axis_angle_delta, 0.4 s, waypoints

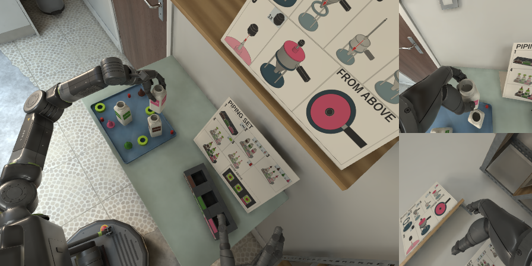R 531 -121 553, 63 77 11, 73 -63 26, 96, tips 15 -12 123, 21 106 124, 4 106 125, -13 107 122, -28 104 102. L 559 448 264, 26 -37 -89, -78 -62 3, 49, tips 15 -14 124, 24 -77 125, 6 -78 125, -10 -43 55, -22 -42 50. Base. Camera 359 -83 1067, 30 34 -89, 88 -45 13

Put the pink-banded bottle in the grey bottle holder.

right position: 0.0 0.0 0.0; rotation: 0.86 0.17 0.48 0.1
left position: 3.0 -14.9 1.9; rotation: 0.03 0.16 -0.99 11.7; gripper: 3.4; thumb: 0.1 -1.2 -0.1; index: 0.0 0.6 -0.1; middle: 0.0 0.6 -0.2; ring: 0.0 0.0 0.0; little: 0.0 0.0 0.0
base: 0.0 0.0 0.0
